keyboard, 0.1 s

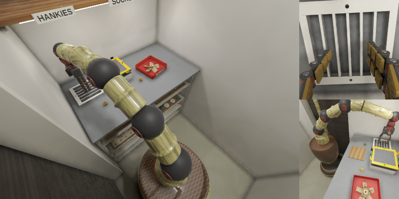R -462 652 604, 1 100 1, 65 0 -76, 71. Base. Camera 1512, 0 80 60, 100 -1 0

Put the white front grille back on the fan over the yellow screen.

> f3
